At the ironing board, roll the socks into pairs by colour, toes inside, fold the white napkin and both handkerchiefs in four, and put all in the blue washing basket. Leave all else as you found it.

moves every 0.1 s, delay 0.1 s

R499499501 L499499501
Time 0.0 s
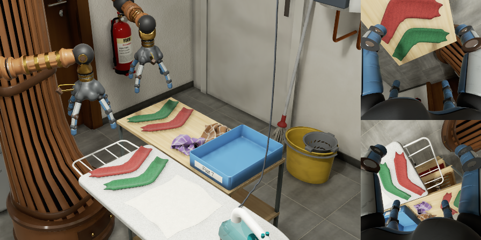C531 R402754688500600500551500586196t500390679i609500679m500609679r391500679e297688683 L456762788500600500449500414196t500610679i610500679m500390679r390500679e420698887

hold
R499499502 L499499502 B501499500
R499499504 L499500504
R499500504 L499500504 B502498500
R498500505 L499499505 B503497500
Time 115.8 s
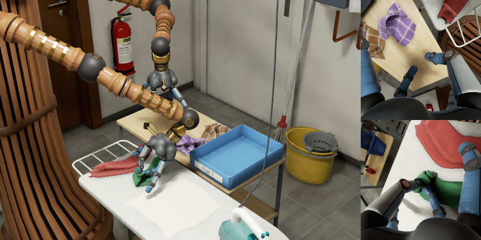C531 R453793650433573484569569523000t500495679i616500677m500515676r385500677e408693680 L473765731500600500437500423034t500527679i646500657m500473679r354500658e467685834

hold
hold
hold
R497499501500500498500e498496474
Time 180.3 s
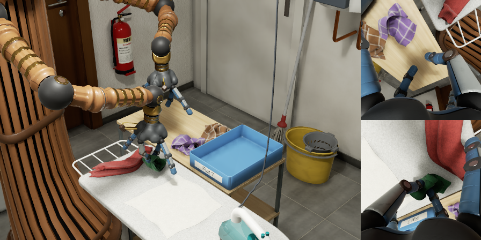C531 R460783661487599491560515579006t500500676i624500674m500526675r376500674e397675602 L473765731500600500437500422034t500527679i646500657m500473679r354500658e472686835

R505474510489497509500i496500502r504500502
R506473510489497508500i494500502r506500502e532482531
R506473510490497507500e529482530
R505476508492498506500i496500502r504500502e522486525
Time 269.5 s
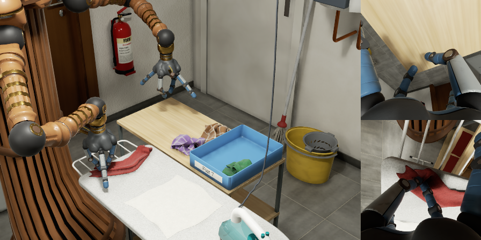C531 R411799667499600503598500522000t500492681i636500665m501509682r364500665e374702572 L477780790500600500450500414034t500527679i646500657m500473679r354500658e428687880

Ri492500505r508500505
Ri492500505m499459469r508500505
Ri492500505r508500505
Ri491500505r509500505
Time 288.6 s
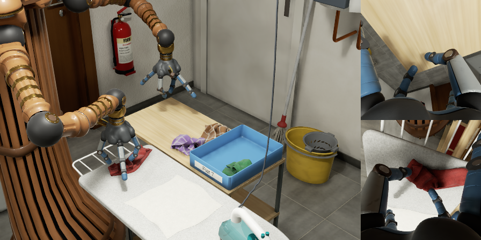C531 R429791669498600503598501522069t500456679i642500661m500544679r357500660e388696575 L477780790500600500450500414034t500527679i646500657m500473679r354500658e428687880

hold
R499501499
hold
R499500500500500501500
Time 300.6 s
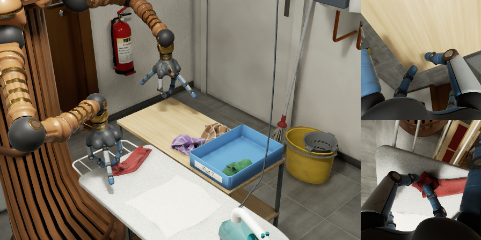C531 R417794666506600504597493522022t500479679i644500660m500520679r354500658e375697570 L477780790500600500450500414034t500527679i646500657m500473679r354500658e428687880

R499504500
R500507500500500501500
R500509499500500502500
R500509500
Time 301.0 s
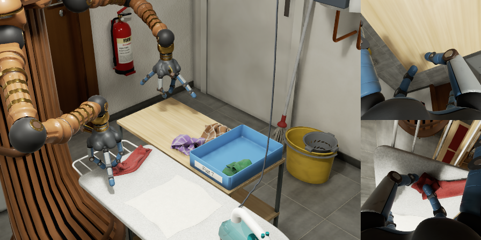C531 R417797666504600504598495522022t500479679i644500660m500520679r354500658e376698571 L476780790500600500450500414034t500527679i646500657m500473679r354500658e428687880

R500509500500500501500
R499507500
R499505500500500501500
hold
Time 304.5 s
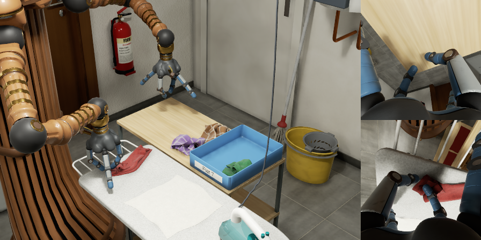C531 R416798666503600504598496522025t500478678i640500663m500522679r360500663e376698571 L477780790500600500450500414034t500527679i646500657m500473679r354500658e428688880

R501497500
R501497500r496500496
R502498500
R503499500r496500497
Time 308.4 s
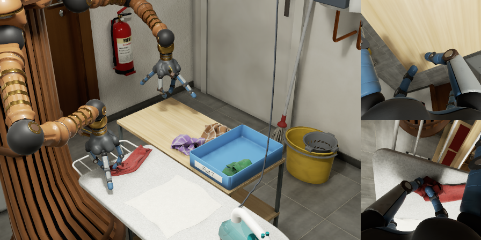C531 R416800666506600505597493522013t500497680i644500659m500530680r355500658e373700571 L477780790500600500450500414034t500527679i646500657m500473679r354500658e428688880

Rt500520482i492500506m500463478r508500507
Rt500516487i493500505m500471482r507500506
Ri495500504r506500504
Ri498500501r506500504
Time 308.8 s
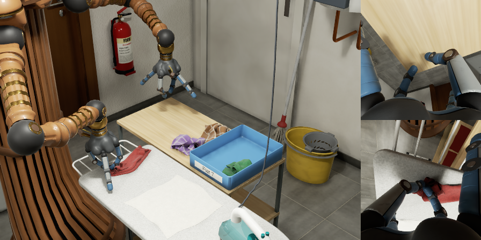C531 R415801666505600504597494522000t500502675i631500670m501520676r365500667e374700571 L477780790500600500450500414034t500527679i646500657m500473679r354500658e428688880

hold
Ri501500499
Ri503500498r497500498
hold
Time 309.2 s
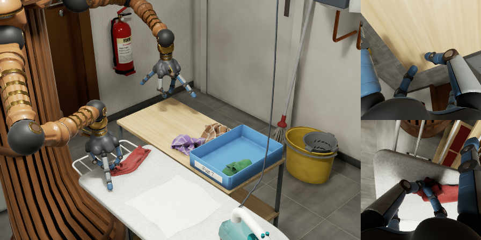C531 R415801666505600504597494522000t500502675i626500673m501520676r374500673e374700571 L477780790500600500450500414034t500527679i646500657m500473679r354500658e428688880

R497502499i504500497
R498500499r497500498
R498497500500500502500
R499493500499500504500
R501489500499500505500
R502488500499500506500
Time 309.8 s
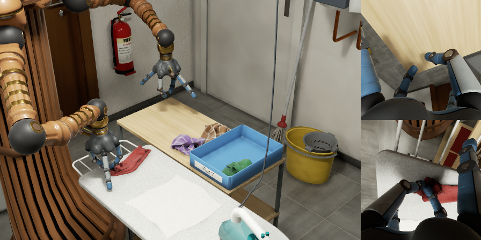C531 R415798666501600504598498522000t500501675i623500675m501520676r374500673e377698571 L476780790500600500450500414034t500527679i646500657m500473679r354500658e428688880

R504489500498500507500
R506489501498499508500e525490508
R507490502498499508500e524490507
R507491502498500507500e521493508
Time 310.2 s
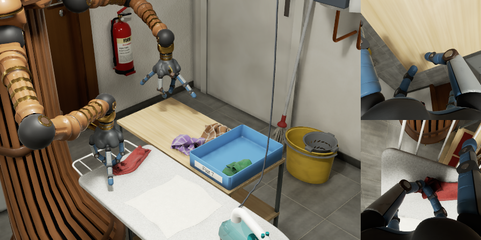C531 R417793666490600501597509522000t500501675i623500675m501519676r374500673e386694574 L477780790500600500450500414034t500527679i646500657m500473679r354500658e428687880

R505493502499500506500
R503495501499500504500
R501497500
hold
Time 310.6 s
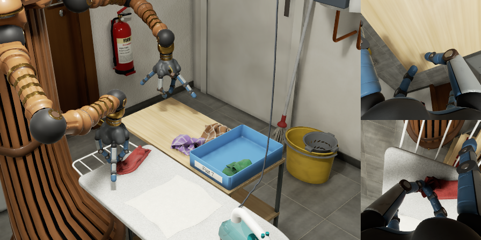C531 R419790667482598499596517522000t500501675i623500675m501519675r374500673e391693576 L477780790500600500450500414034t500527679i646500657m500473679r354500658e428687880

hold
R500499500500499501500
R502496500500497502500
R504493501499494503500
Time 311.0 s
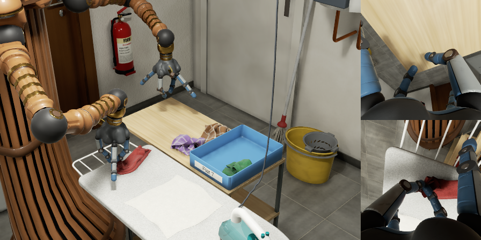C531 R420790667481598499596518523000t500501675i623500675m501519675r374500673e392692577 L476780790500600500450500414034t500527679i646500657m500473679r354500658e428687880

R506490503498492505500
R508489504497490506500
R508491504497488507500
R508494505497488507500i506500496
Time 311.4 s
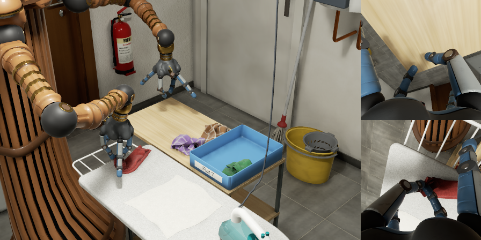C531 R423786668474596493590527535000t500501675i623500675m500519675r374500673e403688582 L477780790500600500450500414034t500527679i646500657m500473679r354500658e428687880

R508498505497488506500
R508500506497487505500
R508500506497487505500
R508501506496487505500e526495524
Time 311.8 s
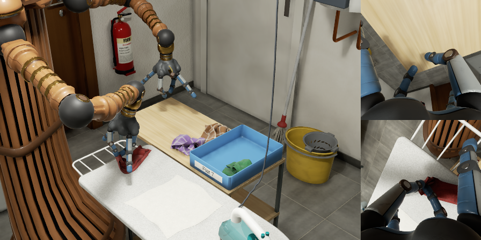C531 R427785671468593483578536550000t500501675i624500674m500519675r374500673e415687592 L477780790500600500450500414034t500527679i646500657m500473679r354500658e428687880

R508502507496487504500e525495525
R508502508496487504500e523497525
R507502507496487504500e522499527
R507504508495487504500m500473483e521500528
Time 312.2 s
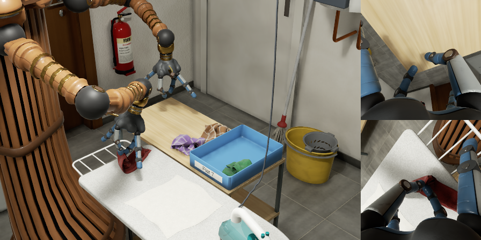C531 R431786673466589471564545563000t500501675i624500674m500519675r374500673e425686603 L477780790500600500450500414034t500527679i646500657m500473679r354500658e428688880

R506506508495488504500e520502531
R505507508495489504500
R504508507496491503500
R503506505497493502500
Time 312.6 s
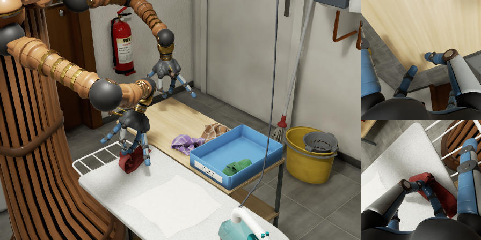C531 R434789677466584459549554569000t500501675i624500674m500519675r374500673e433687615 L477780790500600500450500414034t500527679i646500657m500473679r354500658e428687880

R501503503498496501500
R499501501499498500500
hold
hold
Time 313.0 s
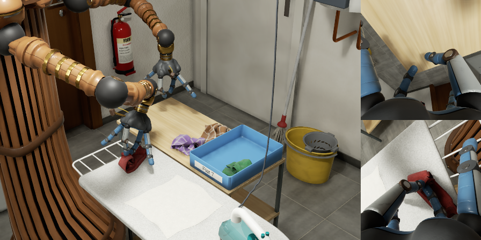C531 R435790678467583454544556570000t500501675i624500674m500519675r374500673e434688618 L477780790500600500450500414034t500527679i646500657m500473679r354500658e428687880

hold
R500501501
R500503502500499500500
R501506504499498501500
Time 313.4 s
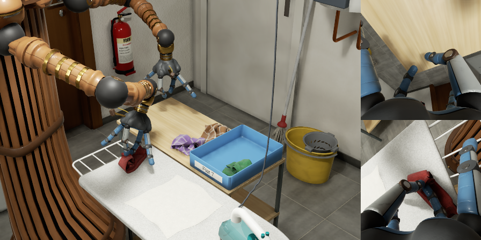C531 R436791678467583454543556570000t500501675i624500674m500519675r374500673e435688619 L477780790500600500450500414034t500527679i646500657m500473679r354500658e428687880

R502508505498497501500
R502508505498496501500
R502508505498496501500
R501507503
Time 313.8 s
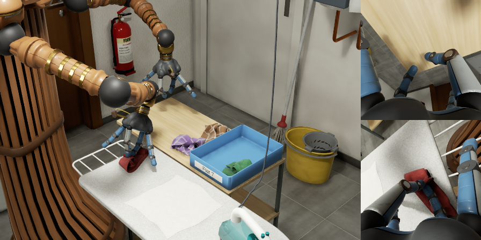C531 R437794681468580450538560571000t500501675i624500674m500519675r374500673e437691626 L477780790500600500450500414034t500527679i646500657m500473679r354500658e428687880

R501504502499499500500
R500501501
R499500500
hold
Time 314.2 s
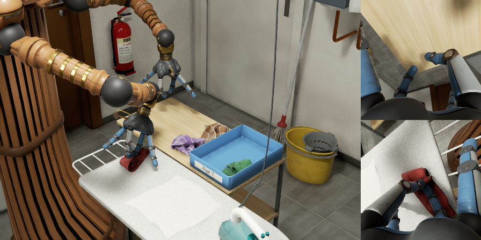C531 R438796681468580449538560570000t500501675i624500674m500519675r374500673e437692627 L477780790500600500450500414034t500527679i646500657m500473679r354500658e428687879

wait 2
R500500501
R501501502
R502501502500501500500
R502501502
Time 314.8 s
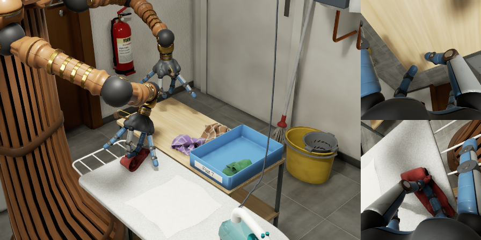C531 R439796682467580449538560570000t500501675i624500674m500519675r374500673e437692628 L477780790500600500450500414034t500527679i646500657m500473679r354500658e428687880

hold
hold
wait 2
R499500500504501497500t500514489i507500496m500476485r495500496e499496493
R500500500508501495500t500500496i509500494m500486493r490500493
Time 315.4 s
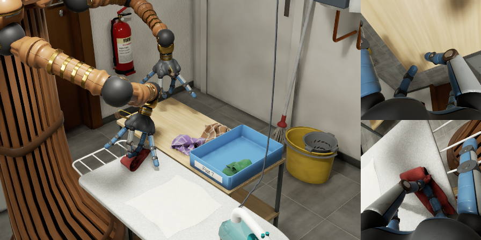C531 R439797683468580450539560570000t500501675i624500674m500519675r374500673e437692627 L477780790500600500450500414034t500527679i646500657m500473679r354500658e428688880

R500499499509501495500t500483502i516500489m500499501r483500487
R499499500509501495500t500483503m500504504r484500488
R499499500509501495500t500479504m500508505
R499499501509500495500t500489502i505500496m500506503
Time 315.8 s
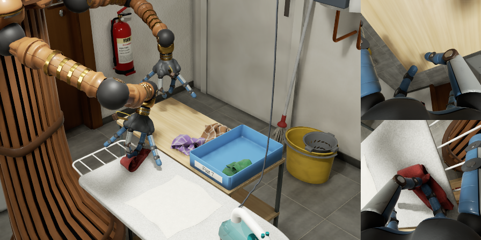C531 R440797683474589462544546577014t500485677i636500666m500519677r361500664e433690618 L477780790500600500450500414034t500527679i646500657m500473679r354500658e428688880

R500500501509500495500t500495501i505500496m500502501r495500496
R500500500509501495500i505500496r496500496
R499499500509501495500i505500496
R499499500509501495500i505500495
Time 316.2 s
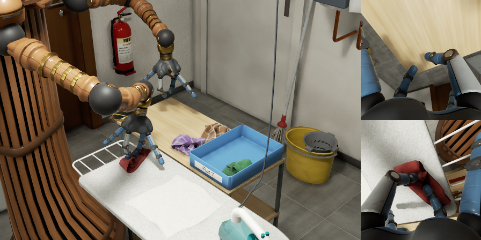C531 R440797684481595474548532582026t500477679i641500662m500522679r356500659e427690608 L477780790500600500450500414034t500527679i646500657m500473679r354500658e428688880

R499500500509501495500i504500496e486499480
R499500500509501495500i504500496
R500500500509501494500
R500500500509500494500
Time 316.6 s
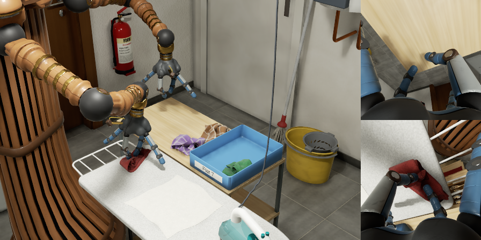C531 R441797685488598487551517584026t500477679i642500661m500522679r354500657e421691600 L477780790500600500450500414034t500527679i646500657m500473679r354500658e428687880

R499500500509500495500
R499500500508501495500
R499500499505501497500
hold
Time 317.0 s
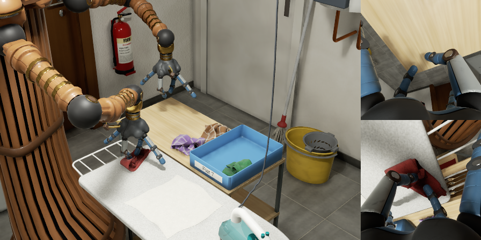C531 R441797686496600499552503585026t500477679i642500661m500522679r354500657e413692593 L476780790500600500450500414034t500527679i646500657m500473679r354500658e428687880

Rt500501500i505500496
hold
hold
Ri501500499
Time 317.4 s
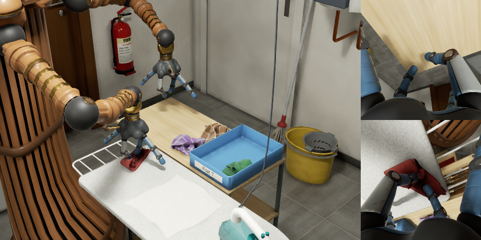C531 R441797686496600499552503585025t500478679i646500658m500522679r354500657e413692593 L477780790500600500450500414034t500527679i646500657m500473679r354500658e428687880

hold
hold
R499498500
R499497500
R498496500501500499500
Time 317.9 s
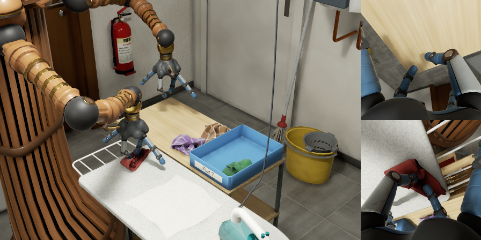C531 R441797686496600500552503585025t500478679i646500657m500522679r354500657e413692593 L477780790500600500450500414034t500527679i646500657m500473679r354500658e428687880

R498494499
R499493499
R499494499501500500500
R498494499
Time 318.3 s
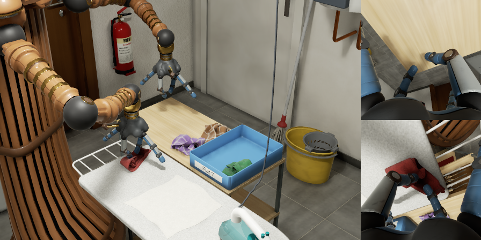C531 R441795686497600500552501585025t500478679i646500657m500522679r354500657e412691591 L476780790500600500450500414034t500527679i646500657m500473679r354500658e428687880

R498494499
R499496500501500499500
R499498500
hold
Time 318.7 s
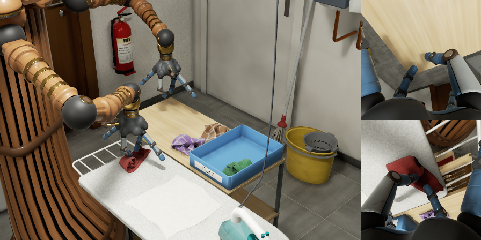C531 R441793686497600502552500585025t500478679i646500657m500522679r354500657e412690590 L477780790500600500450500414034t500527679i646500657m500473679r354500658e428687880

R499499499
hold
hold
hold
R499498500499500501500
